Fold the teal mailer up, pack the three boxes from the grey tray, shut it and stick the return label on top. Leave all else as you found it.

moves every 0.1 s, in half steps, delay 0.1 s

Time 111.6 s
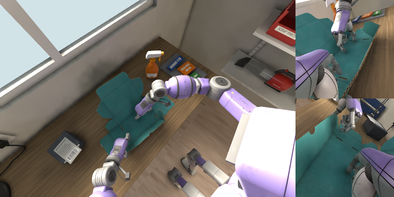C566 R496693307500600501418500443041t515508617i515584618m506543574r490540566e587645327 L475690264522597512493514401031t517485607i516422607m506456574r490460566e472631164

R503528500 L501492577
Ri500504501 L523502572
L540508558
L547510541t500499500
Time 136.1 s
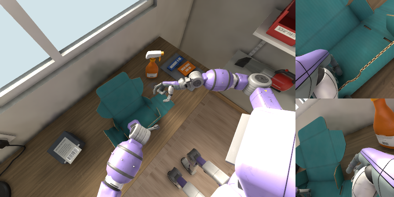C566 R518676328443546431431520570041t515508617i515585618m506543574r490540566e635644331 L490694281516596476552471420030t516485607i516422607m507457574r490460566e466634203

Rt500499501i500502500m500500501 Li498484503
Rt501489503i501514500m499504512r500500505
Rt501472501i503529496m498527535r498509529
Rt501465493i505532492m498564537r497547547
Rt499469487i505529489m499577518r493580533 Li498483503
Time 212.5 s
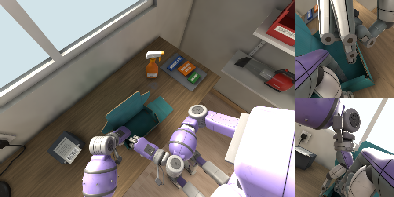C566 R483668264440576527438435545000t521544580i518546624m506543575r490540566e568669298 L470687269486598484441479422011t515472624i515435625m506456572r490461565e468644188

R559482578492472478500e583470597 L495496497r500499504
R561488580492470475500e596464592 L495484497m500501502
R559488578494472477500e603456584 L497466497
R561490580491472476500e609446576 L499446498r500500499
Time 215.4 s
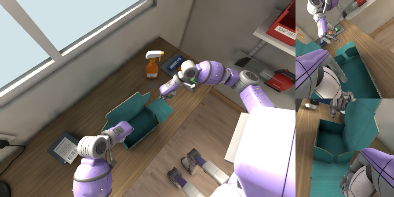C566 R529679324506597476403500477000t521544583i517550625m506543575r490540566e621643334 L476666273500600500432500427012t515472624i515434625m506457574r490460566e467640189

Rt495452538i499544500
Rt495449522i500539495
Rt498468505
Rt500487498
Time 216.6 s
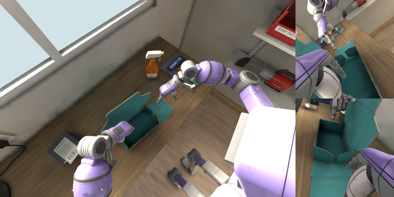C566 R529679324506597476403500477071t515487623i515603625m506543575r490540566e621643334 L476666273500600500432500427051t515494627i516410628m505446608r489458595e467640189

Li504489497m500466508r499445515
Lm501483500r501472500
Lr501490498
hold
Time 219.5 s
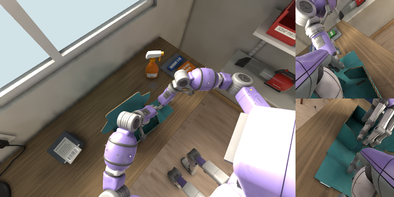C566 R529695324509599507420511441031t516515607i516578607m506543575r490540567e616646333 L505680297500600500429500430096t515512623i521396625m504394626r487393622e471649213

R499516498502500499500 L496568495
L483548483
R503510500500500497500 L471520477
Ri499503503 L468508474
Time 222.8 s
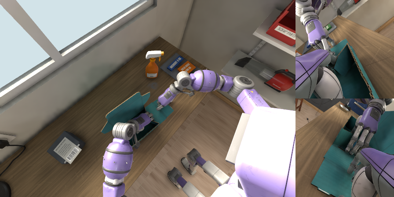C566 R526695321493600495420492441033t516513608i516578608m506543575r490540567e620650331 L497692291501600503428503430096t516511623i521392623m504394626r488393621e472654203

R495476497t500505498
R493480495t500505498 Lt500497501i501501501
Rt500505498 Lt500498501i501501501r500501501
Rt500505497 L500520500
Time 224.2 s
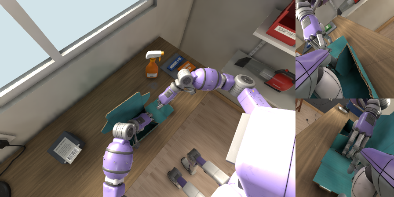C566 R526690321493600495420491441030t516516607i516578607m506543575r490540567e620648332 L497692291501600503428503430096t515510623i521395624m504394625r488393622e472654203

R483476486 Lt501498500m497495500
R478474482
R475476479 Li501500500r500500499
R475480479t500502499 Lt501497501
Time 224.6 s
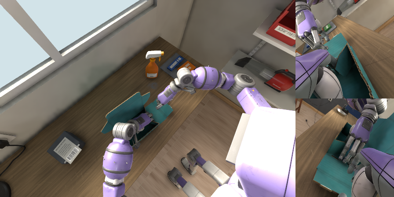C566 R524685319493600495420491441029t516517607i516578607m506543575r490540567e618647333 L497692291501600503428502430096t515510623i521395624m503393625r487393622e472654203

R476486481t500501499 Lm498496501
R498500501t500500499 Lr501500500
R536514535t500498501e538496502 Li500499499
R552542548t500497501 Lm498497500
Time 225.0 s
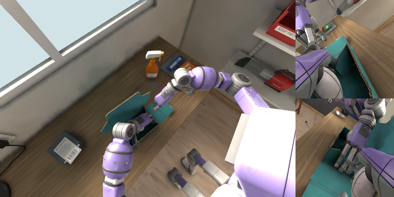C566 R521682316493600495420491441027t516519606i516578607m506543575r490540567e614646333 L497692291501600502428502430096t515509623i521395625m504392626r487393621e472654203

R538572536 Lt501499500i500498499r500500501
R518568519 Li500496498m499497500
R506532508 Li500495498
Li500494498
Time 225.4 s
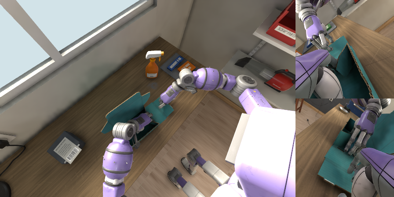C566 R529694323493600495420491441030t516516607i516578607m506543575r490540567e623650331 L497692291501600503428502430096t516509623i521398625m504393625r488393622e472654203

Li500494497m498498500
Li500495498
Lr499501500
Lt500497501
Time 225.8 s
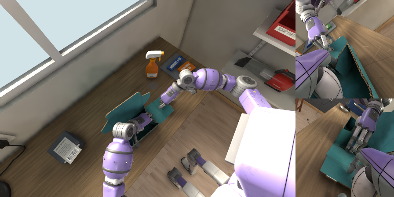C566 R530694323493600495420491441030t516516607i516578607m506543575r490540567e623650331 L497692291501600502428502430096t516510623i521394624m504393625r488393622e472654203

Lm498499501
R496506501497500503500
R492510499494500508500 Lt500498500
R488508495 Lm499499501
R487504490497500503500
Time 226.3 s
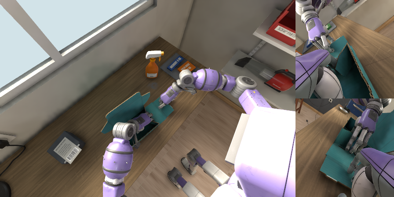C566 R529695323490599493420488441030t516516607i516578607m506543575r490540567e623651331 L497692291501600502428502430096t516510623i521393624m504393625r487394622e472654203

R484502487500500500500 Lt500497501
R484502487502500499500 Li501498499m499500501
R488496492503500495500 Lr500499499
R494488499505500493500 Li501498499
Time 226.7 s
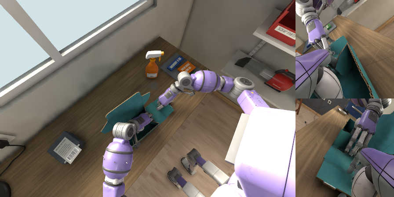C566 R526696320489599492420487441030t516516607i516578607m506543575r490540567e621652331 L497692291501600502428502430096t516510623i521394624m504393625r487394622e472654203

R498482501503500495500
R500482503 Li500497499
R501488502 Lt500498500r500500501
Li500497499
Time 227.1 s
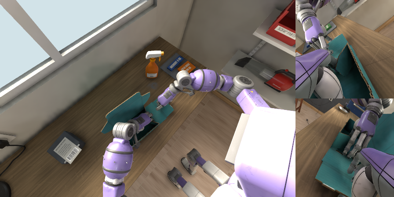C566 R525692320493600495420491441030t516516607i516578607m506543575r490540567e619650332 L497692291501600502428502430096t516510623i521395624m504393625r487393621e472654203

Rt500499500 Lm498500501r500501501
Lt500497501
Lm498501501
Li500501501
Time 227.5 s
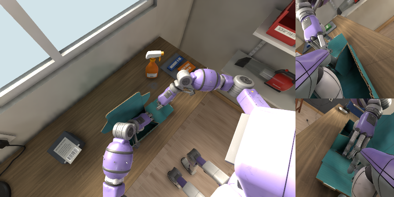C566 R526692320493600495420491441031t516515607i516578607m506543575r490540567e619649332 L497692291501600502428502430096t516510623i521392623m504393625r487393622e472654203

R497502503 Lr501501500
Lm499501502
Li500501500
Lt500498500
Lr499500500
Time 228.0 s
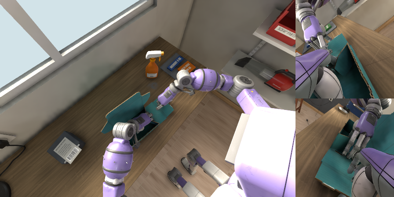C566 R525692320493600495420491441031t516515607i516578607m506543575r490540567e619650332 L497692291501600503428503430096t516510623i521394624m504393625r488394622e472654203

Li500501500
R500502503 Lt499497501i499501501
R500500503t500503499i500497500 Li499502501
R500496503t501505499i501495500 Li500501500r500499500
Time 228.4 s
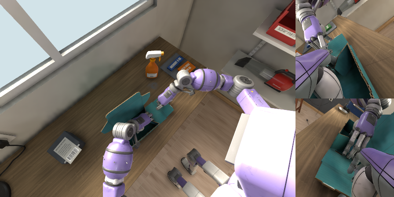C566 R525692320493600495420491441031t516515607i516578608m506543575r490540567e619650332 L497692291501600503428503430096t516510623i521394624m504393626r487394622e472654203

R498488501i501495500
R497484500t500499500i500495500 Lm499501501
R496482498502500499500i501495500e494484505 Lt499498500i500501500r500501500
R492482496i501495500 Li500502501r500501500
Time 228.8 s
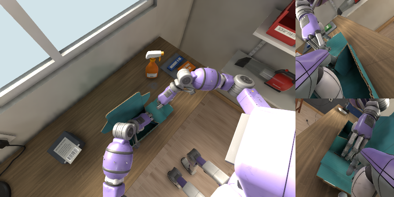C566 R525689320493600495420491441025t516518606i517572608m506543575r490540567e619649332 L497692291501600503429503430096t515510623i521395624m504393626r487392622e472654203

R491482495500500497500i501495500 Li500504501
R491484492500500497500i500495500 Li500505501
R488484492503500497500i500495500 Li500505501
R487486490i500495500 Li500504501
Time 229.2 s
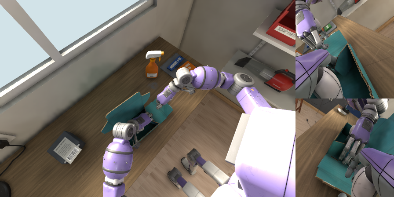C566 R524685319495600496420493441023t516517607i518565608m506543575r490540567e617646333 L497692291501600503429503430096t515510623i521400625m504393625r487393622e472654203

R488490492500500497500i500495500 Li500504501
R497502500500500497500i501495500 Li500503501
R505512506i501495500 Li501503501
R504514505502500499500i500495500 Li501503501m499502500
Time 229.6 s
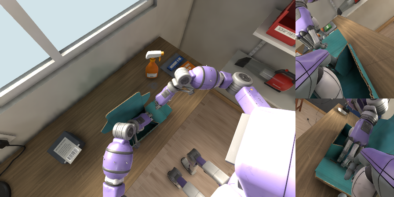C566 R523684318496600497420495441020t516517607i519559608m506543575r490540567e615645333 L497692291501600503429503430096t515510623i521404626m504393625r487393622e472654203

R496508498i500495500
R491506495500500497500i500495500 Li500503501
R491504495502500496500
R491504495t501505499i501497497m500500499r500500499 Lm499501501
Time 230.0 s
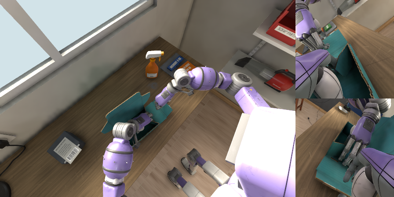C566 R522685317497600498420497441017t516516607i519554608m506543574r490540567e614646333 L497692291501600502429502430096t515510623i521404627m504394625r488393622e472654203

R493504495502500499500t501511498i502492494m500500497r500500497
R493504495502500499500t501517496i503488491m500500497 Li500502500
R495502497t501515496i502490493m500500497r500500497
R493502498500500497500t501514496i502489495m500500497r500500497
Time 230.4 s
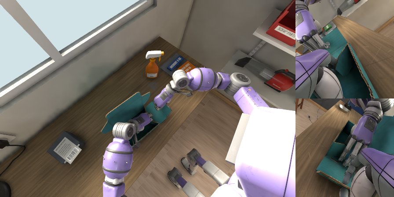C566 R521686316499600499420498441001t517528605i521545601m506543571r490540564e612646333 L497692291501600502429503430096t515510623i521404627m504394625r488393622e472654203

R496504498502500496500t502515494i502488495m500500497r500500497 Li500501500
Rt502515492i503487492m500500497r500500497 Lt500498500
R497504503t502514490i503486489m500500497r500501497
Rm500500497r500501497
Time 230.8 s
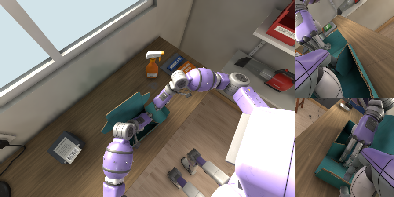C566 R521686316500600500420500440000t517532608i520547606m506543568r490541560e611645333 L497692291501600502429502430096t515510623i521404626m504393625r488393622e472654203

Rm500500497r500501497
R500502503
R500498503m500501498r500501499 Li501502500m500502501
R498486501 Li500503501
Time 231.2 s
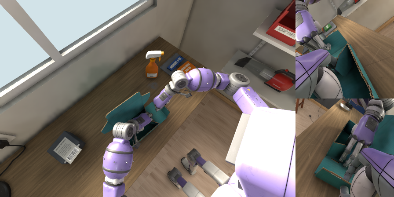C566 R521686316500600500420500440000t517532608i520547606m506543564r490542557e611645333 L497692291501600502428502430096t515510622i521403626m504393625r488393622e472654203

R497470500
R492462496 Li500503501
R487462490
R481464487 Li500504501
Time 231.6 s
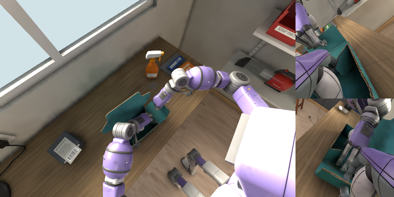C566 R519680314500600500420500440000t516533608i520547606m506544563r490542556e610643333 L497692291501600502429502430096t515510622i521404627m504393625r488393622e472654203

R479466484e476478502 Lr500499500
R478470482i504484487m500501499r500501499e476476502 Li500503500
R479476484e476484499 Li500502500
R483482488t502512490i504484485 Lr500501500
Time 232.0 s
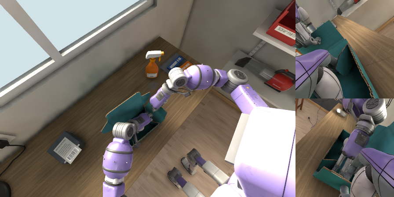C566 R515674311500600500420500440000t516533608i520547607m506545563r490543556e605640334 L497692291501600502428502430096t515510622i521404626m504393625r488392622e472654203

R489486493 Li500504501
R495490497
hold
Li499503501m500502502
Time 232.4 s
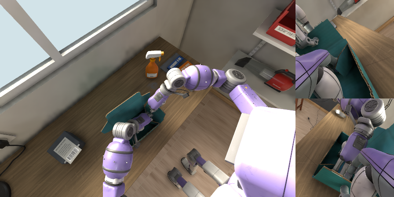C566 R513673309500600500420500440000t516533608i520547607m506546562r490543555e602639333 L497692291501600502428502430096t516510622i521404627m504393625r488393622e472654203

Li499502501
Li499501500r499500500
Rt502512491i504483484 Li500499499
Li500497499
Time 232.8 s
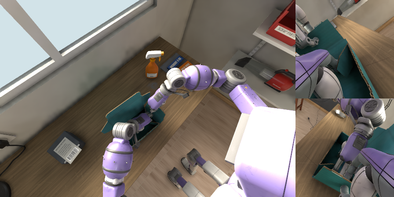C566 R513673309500600500420500440000t516533608i520547607m506546562r490543555e602639333 L497692291501600503428503430096t516510622i521405627m504393626r487393622e472654203

Li500494498m499502501
R497494500 L500518497499500498500i500492498
R495496497 L498510494510500487500i500491497
R491496495500502503500 L495504494518500480500i501491496
R487496490498502504500 L494504492519500479500i501493497m500499499r501500500
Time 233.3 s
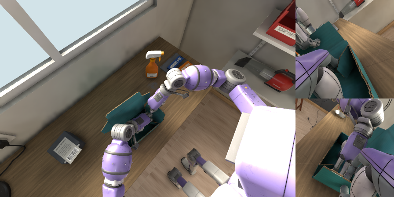C566 R512673308499600500419499441000t516533608i520546606m506546562r490543555e601639333 L497691291508599509429512431096t515510622i521399626m503395627r487393621e472655200

R485496489497500505500 L495504494518500480500i501493497
R484498487495500504500 L496506495518500480500i500493497m501499499
R482500484494500505500 L496508495514500483500
R476502481492502509500 L497512497510500490500i500494498
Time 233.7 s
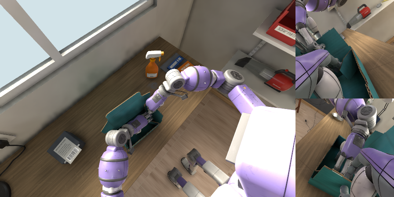C566 R509671305496600497420495441000t516533608i520546606m506547562r490543555e600640332 L496688290518597518431526432096t515509623i521395624m504394625r488393621e473657195

R475506479492502509500
R478508482492500509500 Li501496498
R484508487494500508500
R491510492 Li501499500
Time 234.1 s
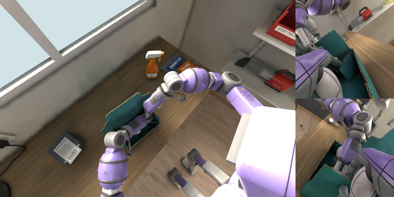C566 R505671302489599493420487441000t518532609i520546606m506547561r490543555e598642332 L496688290519596519431527433096t515510622i521392623m504394625r488393621e473657194

R503512503500500497500
R520512518505500491500 Lt502498501i500498499m500499500
R535516530505500488500
R545522538
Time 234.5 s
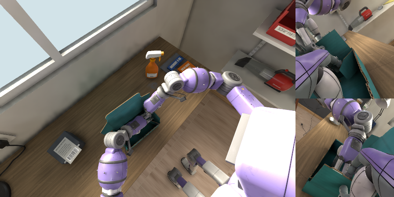C566 R507671304492600496419491441000t517532609i520546606m506546561r490543555e599642332 L496688290519596519431527433096t514510622i521391623m504394625r488393621e473657194

R545524538497500500500 Li500501501
R539526535494500508500e559514506 L503516500i500502501
R529522525492500509500 Lt502498500i500503501
R514512514 Li500503501r499500500
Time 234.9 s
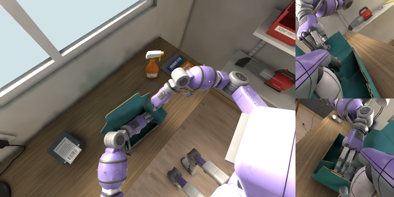C566 R516676312489599492420487442000t517532609i520546606m506545562r490543555e611644333 L496688290519596519431527433096t515510623i521393624m504394625r488393621e473657194

R504504505498500501500
R498500501
hold
Lt503499501r500501500
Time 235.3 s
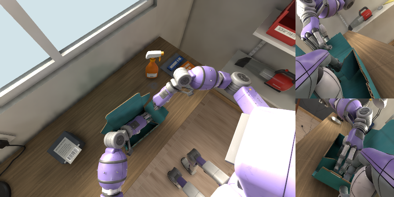C566 R517676312488599491420486442000t518532609i520546606m506545562r490543555e612645333 L496688290519596519431527433096t515510622i521397625m504394625r487393621e473657194

Li501497499
R501500502t500511495i503488489
R506504508498500501500t500504498i501495497 Li501496499
R516500516495500507500t500499500i500500501 Li500497499
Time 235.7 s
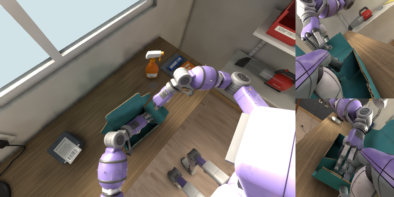C566 R517677313488599491420485442000t517532609i520546606m506545562r490543555e613645333 L496688290519596519431527433096t515510623i522394624m504394625r488394621e473657194

R525466524492502512500t500499499i500501500
R534432529490506513500t500498499i500501500 Lr500499500
R547432531489514515500t500498499i500501500
R553454529490524516500t500496499i499509501m500499503r500499503 Lt503498500i500501500
